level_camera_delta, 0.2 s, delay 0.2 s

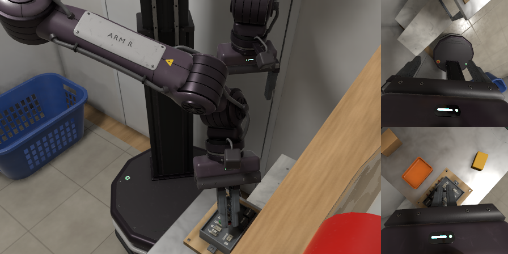R 70 571 367, 8 86 -50, -99 0 -15, 8. L 111 483 622, 0 100 0, -99 0 -14, 110. Camera 643, 0 68 73, 100 0 0

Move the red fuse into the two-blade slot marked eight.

R501501490500464499492 L500500500
